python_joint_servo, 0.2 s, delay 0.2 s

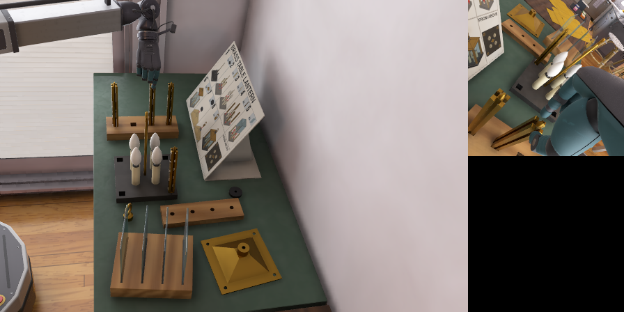R joints -10 90 288 -35 -102 107, 798 26 991, -1 0 -100, -18 -98 0, 8, tips 15 27 122, 16 64 122, 6 37 87, -9 31 79, -18 32 71. Torso joints 697. Base. Camera 410 -1237 1906, 38 64 -67, 91 -39 15
arm.servo_j([-0.180, 1.564, 0.288, -0.612, -1.785, 1.864])
arm.gripper.move(0.008)
arm.move_thumb(0.015, 0.027, 0.122)
arm.move_index(0.016, 0.064, 0.122)
arm.move_middle(0.006, 0.037, 0.087)
arm.move_ring(-0.009, 0.031, 0.079)
arm.move_little(-0.018, 0.032, 0.071)
torso.move(0.697)
base.move(0.000, 0.000, 0.000)

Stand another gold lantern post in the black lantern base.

arm.servo_j([-0.180, 1.537, 0.289, -0.609, -1.763, 1.879])
arm.gripper.move(0.001)
arm.move_thumb(0.015, 0.034, 0.122)
arm.move_index(0.015, 0.063, 0.122)
arm.move_ring(-0.009, 0.031, 0.077)
